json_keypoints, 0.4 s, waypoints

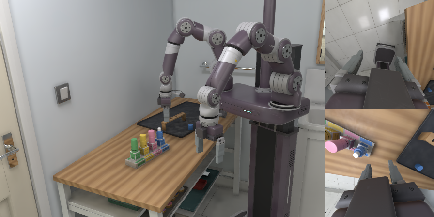R 297 -355 160, 2 0 -100, -64 -77 -1, 49. L 483 172 212, 0 0 -100, 0 -100 0, 94. Base. Camera 1182 909 742, -53 -78 -32, -82 58 -5
{"right": {"points": [294.8, -354.9, 279.6, 318.9, -328.7, 159.9, 274.8, -382.1, 159.4]}, "left": {"points": [483.0, 172.0, 332.0, 482.6, 115.1, 211.9, 482.6, 229.1, 212.0]}, "base": [0.0, 0.0, 0.000]}

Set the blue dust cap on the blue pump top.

{"right": {"points": [141.8, -406.8, 239.3, 173.2, -392.2, 119.3, 111.1, -422.7, 119.3]}, "left": {"points": [482.6, 171.6, 331.8, 482.3, 114.8, 211.8, 482.3, 228.8, 211.9]}, "base": [0.1, 0.1, 0.000]}
